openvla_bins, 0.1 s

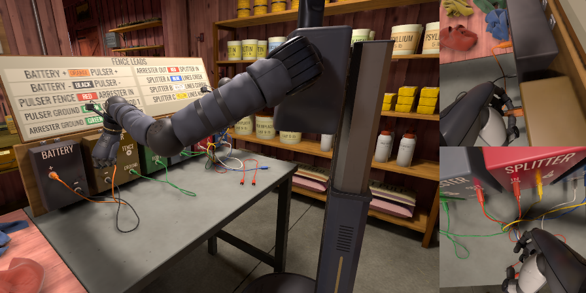R -5 -77 1116, -3 73 -68, -11 67 73, 16, tips 17 25 106, 17 69 108, 7 43 74, -10 41 66, -22 39 59. L -404 60 898, -9 61 79, 36 -71 60, 1, tips 15 -35 106, 19 -57 108, 7 -45 62, -10 -43 56, -22 -42 51. Base. Camera 471, -2 -95 -31

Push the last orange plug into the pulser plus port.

128 128 128 128 128 128 45 128 128 128 128 128 128 128 128 128 128 128 128 128 128 128 128 128 129 128 128 127 0 128 128 128 128 128 128 128 128 128 128 128 128 128 128 128 128 128 128
